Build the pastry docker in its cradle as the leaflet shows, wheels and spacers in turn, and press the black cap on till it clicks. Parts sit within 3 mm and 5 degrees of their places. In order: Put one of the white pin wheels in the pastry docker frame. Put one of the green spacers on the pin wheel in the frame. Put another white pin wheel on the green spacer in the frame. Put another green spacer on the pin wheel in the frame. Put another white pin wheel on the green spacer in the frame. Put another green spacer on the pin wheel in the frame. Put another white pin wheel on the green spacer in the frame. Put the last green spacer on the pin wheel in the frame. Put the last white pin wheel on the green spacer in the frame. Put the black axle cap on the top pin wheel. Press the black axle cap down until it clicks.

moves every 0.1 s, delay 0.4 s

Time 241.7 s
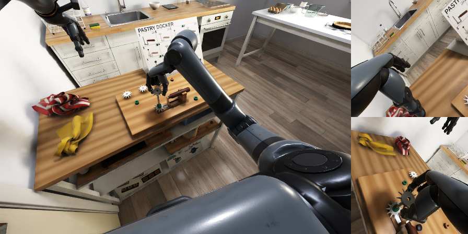C552 R482594358499599489411504545021t516520624i526571625m506544568r487542560e561598308 L406561390500600500528500404096t517513622i529394623m506393625r482393621e400531281

hold
R501510499
R502522498498500500500
R502532498496500501500
R500535499496500502500
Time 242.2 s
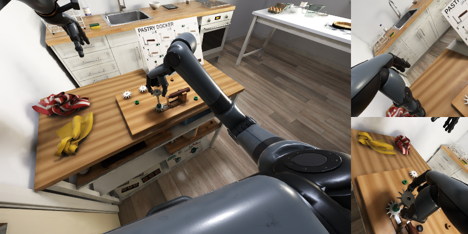C552 R482596359499599489411504545021t516520624i526571625m506544568r487542560e561598308 L406561390500600500528500404096t517513622i529394623m506393625r482393621e400531281

R500530500497500501500
R500520500m500500501r500499501
R500510500t501500500i500501500m500500502r500499502
R500505499t501494500i501507500m500500505r500499505
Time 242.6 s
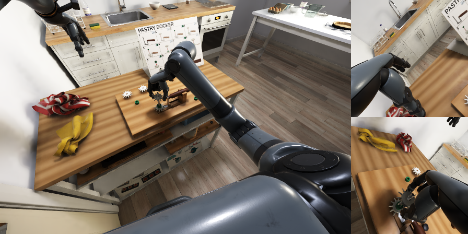C552 R482604358498599486411505544021t516520624i526571625m506544568r487542560e562602304 L406561390500600500528500404096t517513622i529394623m506393625r482393621e400531281

Rt500489500i501512500m500500505r500499505
R500500500t500489500i501512500m500500505r500499505
hold
Rt500497500i500503500m500500501r500500501
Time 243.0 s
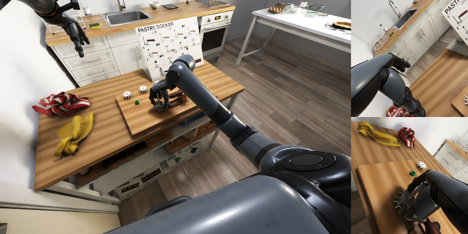C552 R482614358497599483410505544021t516520624i526571625m506544569r487541561e563604301 L406562390500600500528500404096t517513622i529394623m506393625r482393621e400531281

hold
Ri500499500
hold
hold
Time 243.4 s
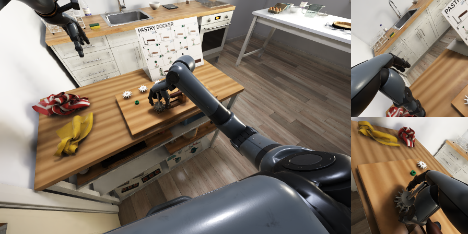C552 R482614358497599483410505544038t517509624i527584625m506544575r487540567e563605301 L406561390500600500528500404096t517513622i529394623m506393625r482393621e400531281

R500491500
R500482500t500501500i500497500
R500471500t500507500i499492500
R500462500t500510500i499488500
R499454500t500510500i499490500e488485517
R495453501t500508500i500495500
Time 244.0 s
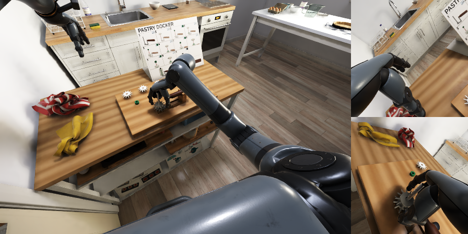C552 R482611358497599483410505544039t517508624i527584625m506544575r487540567e563604301 L406561390500600500528500404096t517513622i529394623m506393625r482393621e400531281

R483460505t500499500i500498500
R470471509500500501500t500503499i499493499m500500497r500500498
R461490512500500502500t500502500i500499500m500499500r500501500
R457507513500500502500i500498500m500499500
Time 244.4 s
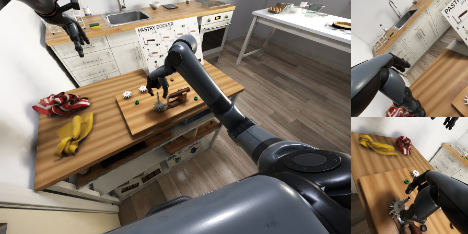C552 R482595358497599484411505545024t517518624i526572625m506544575r487540567e560599307 L406561390500600500528500404096t517513622i529394623m506393625r482393621e400531281

R460522512501500503500i500503500m500500502r500500501
R467532510i500502500
R479541506
R489543503
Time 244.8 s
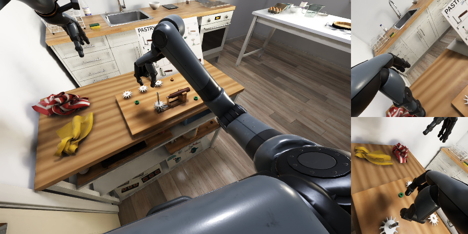C552 R469586363495598483410504544019t517521623i525568625m506544574r487540566e550591315 L406561390500600500528500404096t517513622i529394623m506393625r482393621e400531281

R496536501
R499524500
R500513500
R500504500
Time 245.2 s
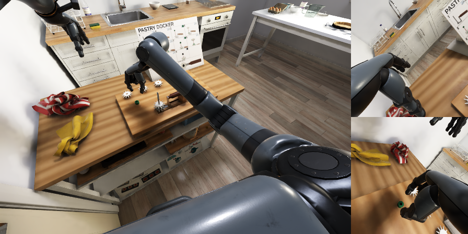C552 R457600367494598483410502544019t517521624i526571625m506544575r487540567e543591314 L406561390500600500528500404096t517513622i529394623m506393625r482393621e400531281

hold
hold
R496506503
R492512506
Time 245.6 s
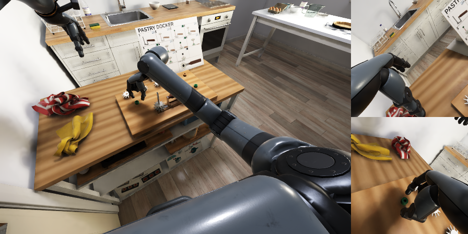C552 R456609367493598484410501544019t517521624i526571625m506544575r487540567e543595312 L406561390500600500528500404096t517513622i529394623m506393625r482393621e400531281

R490517508
R490519508
R494516505
R497512501t500503500i500498500
R500508500t500506500i500496500
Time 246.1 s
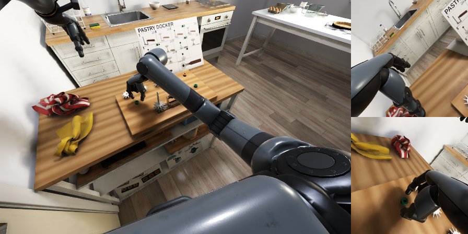C552 R454611368493598484410501544019t517521624i526571625m506544575r487540567e542595312 L406561390500600500528500404096t517513622i529394623m506393625r482393621e400531281

R500504500
R500502500t500505500i500496500
Rt500504500i500496500
Rt500504500i500496500
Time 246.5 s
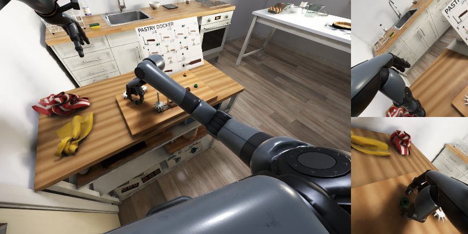C552 R451618371494598484410501544019t517522624i526571625m506544575r487540567e540595311 L406562390500600500528500404096t517513622i529394623m506393625r482393621e400531281

Rt500505500i500496500
Rt500501500i500500501
Rt500504499i500497499m500500499
R500499500t501508497i500493497m500500497r500500497
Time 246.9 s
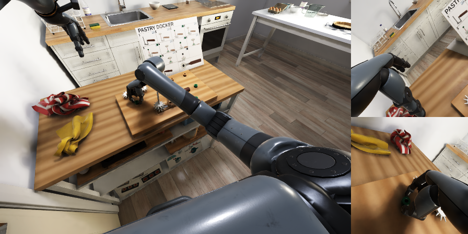C552 R451620371493598484410501544011t517528624i525566625m506544575r487540567e540596311 L406561390500600500528500404096t517513622i529394623m506393625r482393621e400531281

R501491500t501510497i499489496
R502482499i499490497m500500497r500500497
R510471497t501510498m500500497r500500497
R519464494t502510498m500500497r500500497
